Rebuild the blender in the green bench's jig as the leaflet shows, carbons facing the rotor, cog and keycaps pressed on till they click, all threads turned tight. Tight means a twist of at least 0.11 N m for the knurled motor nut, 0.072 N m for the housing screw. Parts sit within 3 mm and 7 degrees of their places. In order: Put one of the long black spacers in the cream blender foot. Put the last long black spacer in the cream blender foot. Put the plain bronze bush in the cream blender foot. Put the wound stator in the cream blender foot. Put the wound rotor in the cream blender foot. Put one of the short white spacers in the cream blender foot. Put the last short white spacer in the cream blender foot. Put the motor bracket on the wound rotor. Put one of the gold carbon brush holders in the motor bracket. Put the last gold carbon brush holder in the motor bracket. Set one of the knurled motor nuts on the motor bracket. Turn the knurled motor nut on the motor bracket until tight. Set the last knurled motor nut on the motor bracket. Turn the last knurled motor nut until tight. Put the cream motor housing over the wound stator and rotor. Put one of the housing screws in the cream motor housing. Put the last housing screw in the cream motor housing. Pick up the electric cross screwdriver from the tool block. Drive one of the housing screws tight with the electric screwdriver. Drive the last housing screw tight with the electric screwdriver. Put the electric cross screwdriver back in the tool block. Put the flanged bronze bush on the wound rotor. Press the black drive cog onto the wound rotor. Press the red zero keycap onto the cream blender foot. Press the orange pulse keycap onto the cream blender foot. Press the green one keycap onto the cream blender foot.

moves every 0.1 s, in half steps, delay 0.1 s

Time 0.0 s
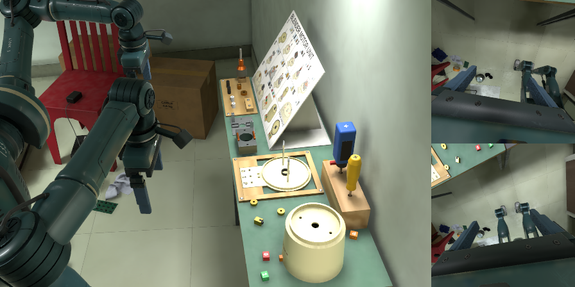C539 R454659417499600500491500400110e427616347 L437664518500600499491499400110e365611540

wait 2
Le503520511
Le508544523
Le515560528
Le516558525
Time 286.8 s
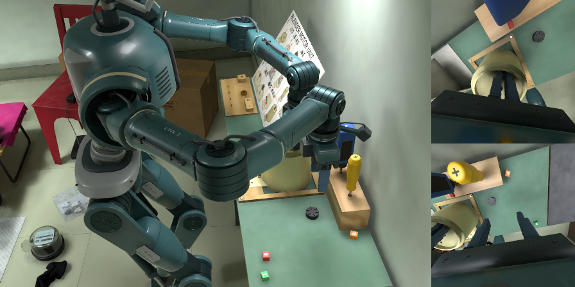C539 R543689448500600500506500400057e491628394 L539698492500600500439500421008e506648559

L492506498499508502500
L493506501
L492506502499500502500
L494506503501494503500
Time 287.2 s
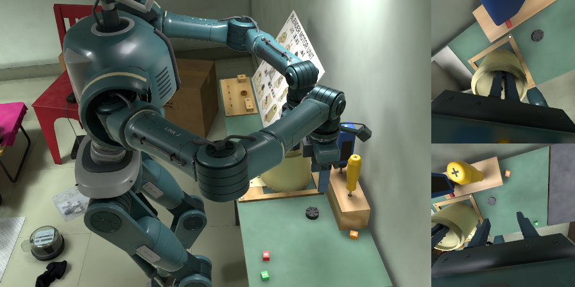C539 R543689448500600500506500400057e491628394 L539698492500600500436500423008e506648559

L495506504
L499506506502500501500
L498506508502506501500
L501506507
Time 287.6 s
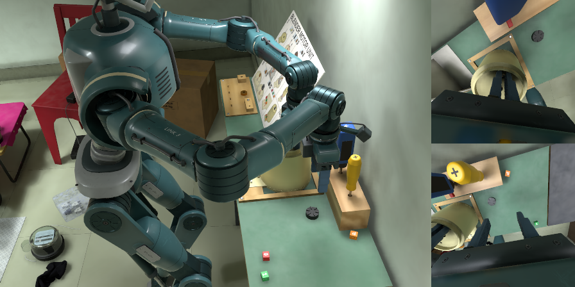C539 R543689448500600500506500400057e491628394 L539698492500600499437500422008e506649560

L502506508
L505506507502494501500
L506506506502492501500
L509506505502496501500
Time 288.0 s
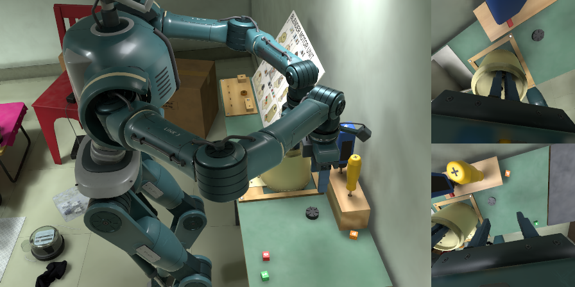C539 R543689448500600500506500400057e491628394 L539698492500600499438499422008e506649560

L509506505503504499500
L510506503501506498500
L509506500501502498500
L508506498501496498500
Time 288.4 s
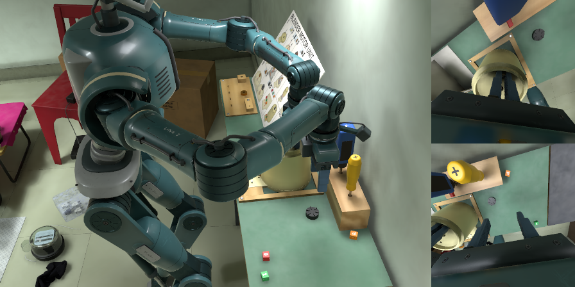C539 R543689448500600500506500400057e491628394 L539699493499600500436499423008e506648559

L508506498501492498500
L504506497
L503506499
L500506500
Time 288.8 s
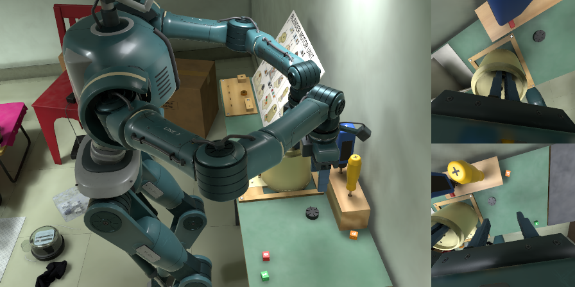C539 R543689448500600500506500400057e491628394 L540699492499600501439500421008e506648558

L499504502
L496506503
hold
hold
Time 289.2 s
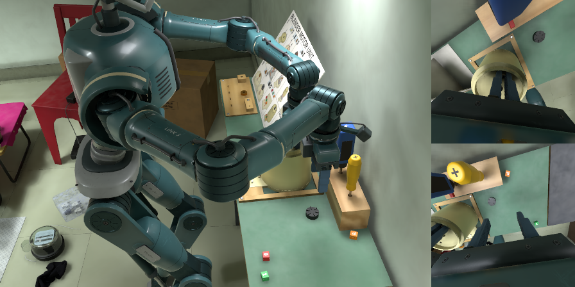C539 R543689448500600500506500400057e491628394 L540699492500600500439500421008e506649559

L497506501
hold
L495506502502504501500
L492506502502508501500
hold
L495506502501500503500
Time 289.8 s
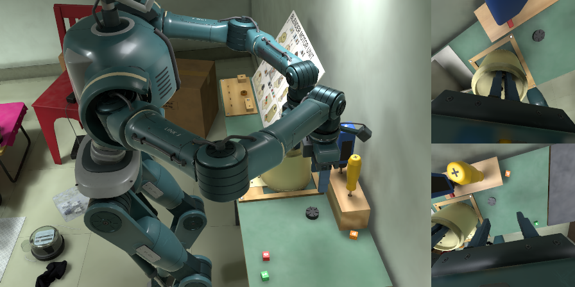C539 R543689448500600500506500400057e491628394 L539699492500600500436500423008e506649560

L495506504501494503500
hold
hold
L494506506502504501500
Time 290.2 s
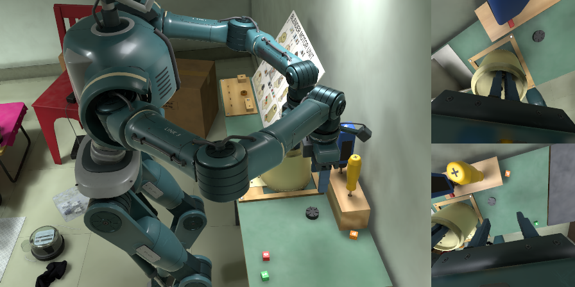C539 R543689448500600500506500400057e491628394 L539699492500600500438500421008e506649560

L494506506502506501500
L497506505
L500506504
L501508503502500501500
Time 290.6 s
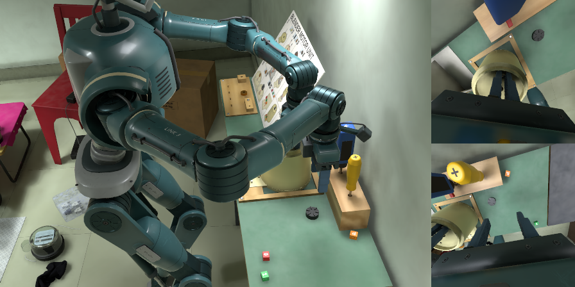C539 R543689448500600500506500400057e491628394 L539699492500600500436500423008e506649560

L501506503500498500500
L500504504500496500500
L501502507500492500500
L502500505
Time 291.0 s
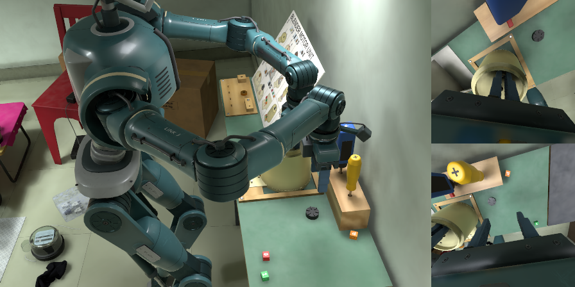C539 R543689448500600500506500400057e491628394 L539699492500600499437500422008e506649560

L502502505502502501500
L503504506502508501500
L503506506
hold
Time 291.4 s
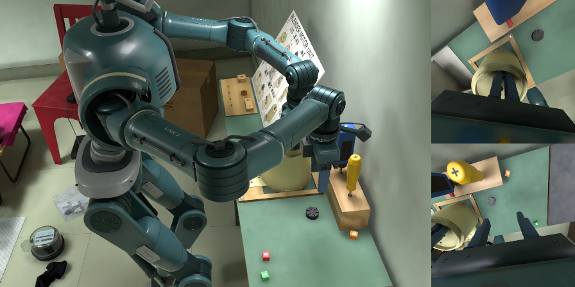C539 R543689448500600500506500400057e491628394 L539699492500600499436499423008e506649560

hold
L503508506503494499500
L505508507503492499500
L505506507
L503506506500500500500
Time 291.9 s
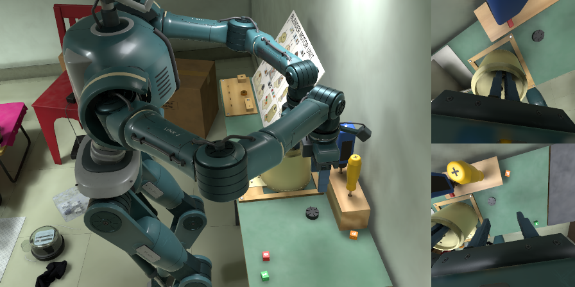C539 R543689448500600500506500400057e491628394 L539699492500600499438499422008e506649560

L502506508501506498500
hold
L503508506503498499500
L502506508502492501500
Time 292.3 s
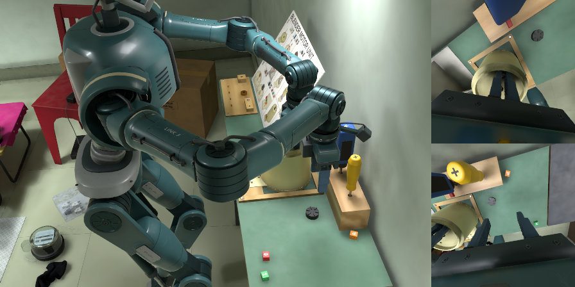C539 R543689448500600500506500400057e491628394 L539699492501600499436499423008e506649561

L502506510
hold
L502508510504504500500
L502508508504506500500
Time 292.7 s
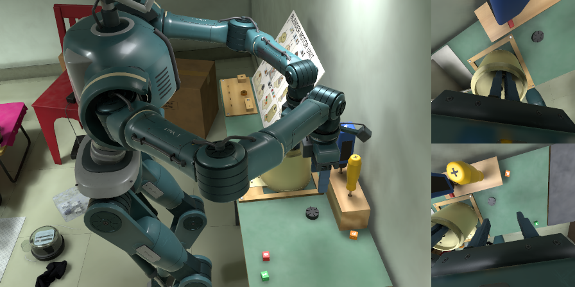C539 R543689448500600500506500400057e491628394 L539699493501600498438499421008e506649561

hold
hold
L502500501500500500510
L502500501500500500507
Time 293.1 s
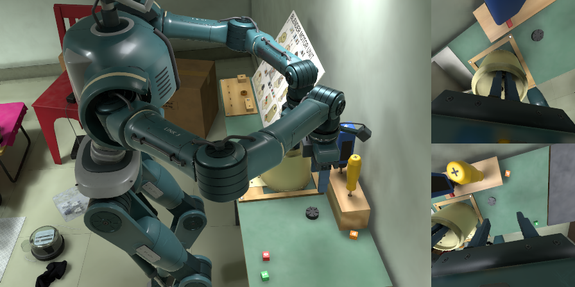C539 R543689448500600500506500400057e491628394 L539699493501600499436499423009e506649560

hold
hold
L500498500
L499492506502496501500
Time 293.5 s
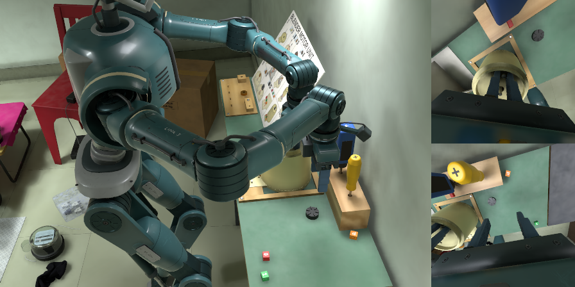C539 R543689448500600500506500400057e491628394 L539699493500600499436499423015e506649560

L498482512
L496468525
L488460539500500500510
L481468562
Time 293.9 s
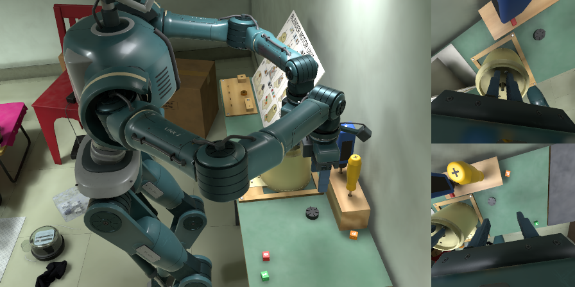C539 R543689448500600500506500400057e491628394 L539695495500600499437500422015e506648563

L473484585
L467502600502500501500
L465514604e476510605
L465524604
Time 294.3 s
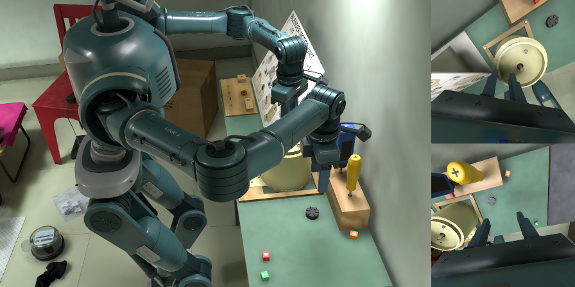C539 R543689448500600500506500400057e491628394 L534691511501600500437500422025e505648580

L466534602
L466540602501502503500
L466542602
L467542600502502501500
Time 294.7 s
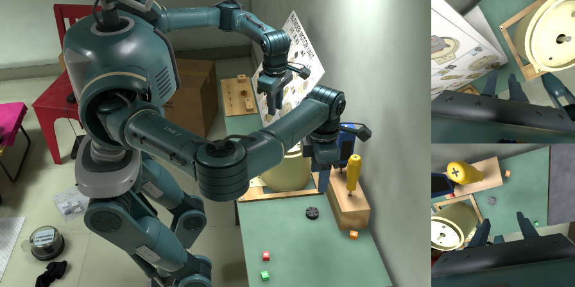C539 R543689448500600500506500400057e491628394 L526697533500600500437500422025e497652601

L467542600
L467542600
L467540600
L467540600e421492569
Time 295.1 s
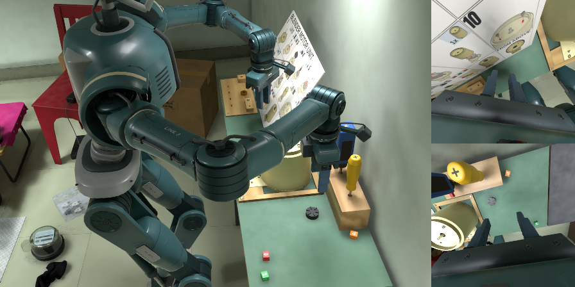C539 R543689448500600500506500400057e491628394 L519706554500600500436500423025e483655619

L467542600502502501500e419486563
L468542599
L469538592
L474532579
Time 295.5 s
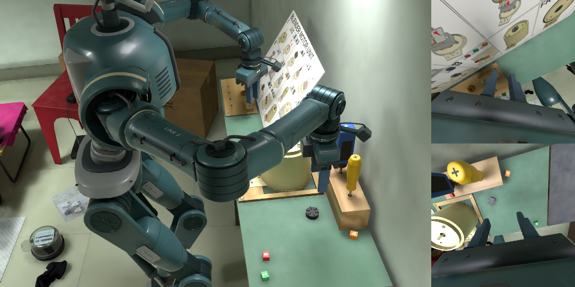C539 R543689448500600500506500400057e491628394 L512714574500600501436500424025e466653632

L481524562
L486518543
L491512529
L493508517
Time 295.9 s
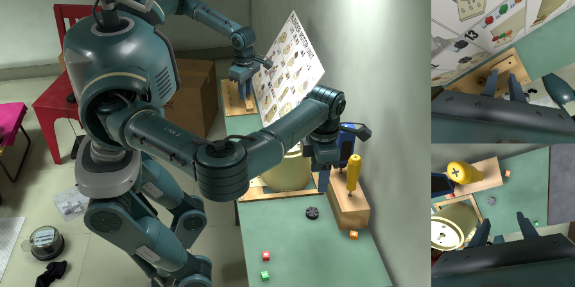C539 R543689448500600500506500400057e491628394 L508720588500600500436500424025e454651637

L497504510
hold
hold
hold
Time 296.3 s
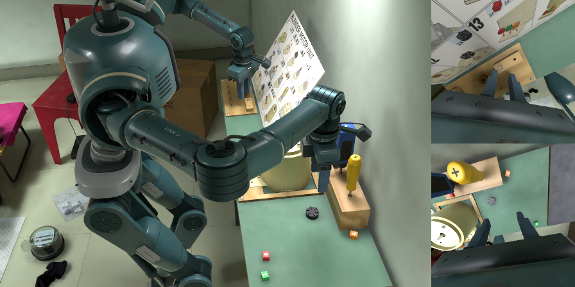C539 R543689448500600500506500400057e491628394 L507721590500600501436500423025e452650638

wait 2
L507504499500504500500
L516510499
L516514499500504500500
L512514499
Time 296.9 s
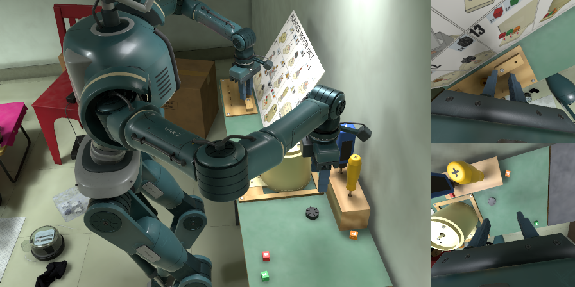C539 R543689448500600500506500400057e491628394 L509722590500600501434500425025e453651637

L507512499
L504508500
hold
L500502500
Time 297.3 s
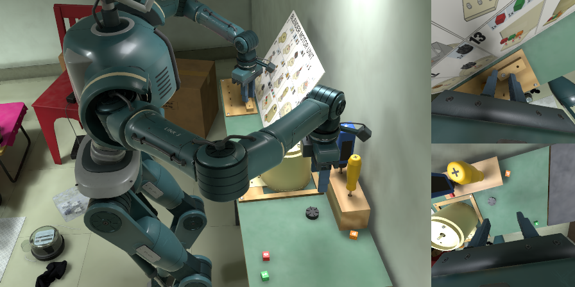C539 R543689448500600500506500400057e491628394 L511724590500600501434500425025e455652637

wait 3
L500502500
L500504500
L500504500
L500504500
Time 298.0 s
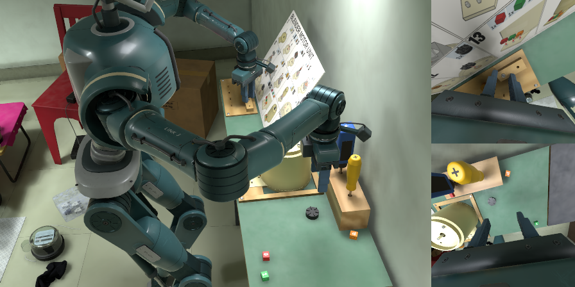C539 R543689448500600500506500400057e491628394 L511725590500600501434501425025e455652637

L500504500
L500506500
L500506500
L500500500
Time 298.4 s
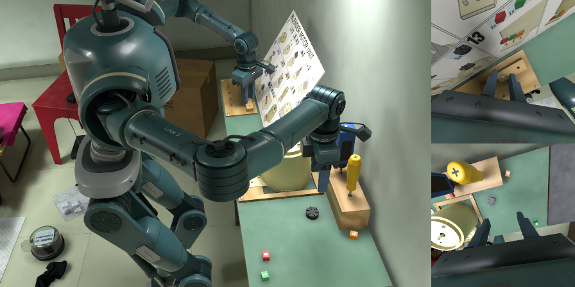C539 R543689448500600500506500400057e491628394 L511726590500600501434501425025e455652637

hold
hold
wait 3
L500500500500500500475
hold
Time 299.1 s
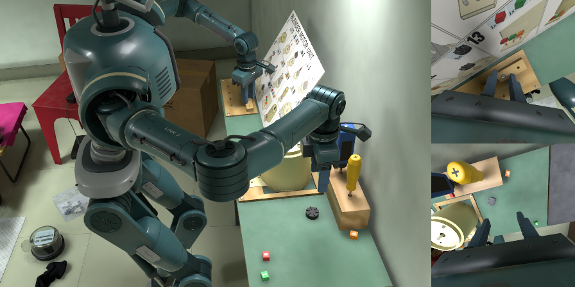C539 R543689448500600500506500400057e491628394 L511726590500600501434500425025e455652637

hold
hold
hold
hold
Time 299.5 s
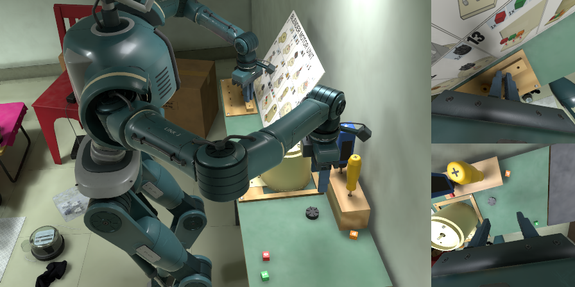C539 R543689448500600500506500400057e491628394 L511726590500600501434500425008e455652637

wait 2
L499492497
L500480496
L503464490
L505452478
L508450450
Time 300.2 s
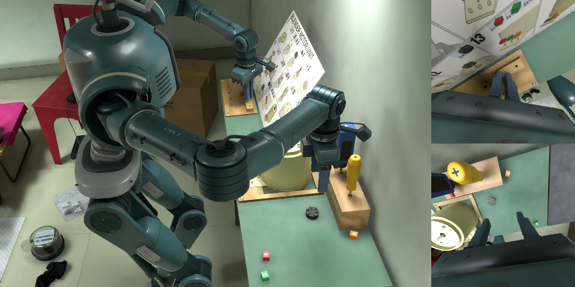C539 R543689448500600500506500400057e491628394 L511722589500600501434501425008e455652637

L512454427499498502500
L516458406
L516460397
L516462393500498500500e583506447
